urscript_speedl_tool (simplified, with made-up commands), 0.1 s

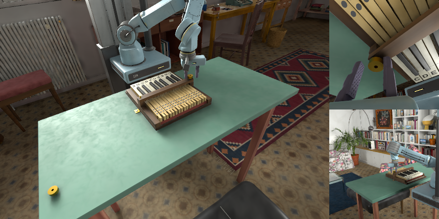R 77 388 718, -1 100 0, -100 -1 -7, 39. Base. Camera 479, -5 63 78, 100 8 0

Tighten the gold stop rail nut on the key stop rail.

speedl(in_tool([0.006, 0.030, 0.000, 0.00, 0.00, -0.53]), a=5)
rq_move(118)
set_base([0.000, 0.000, 0.00])
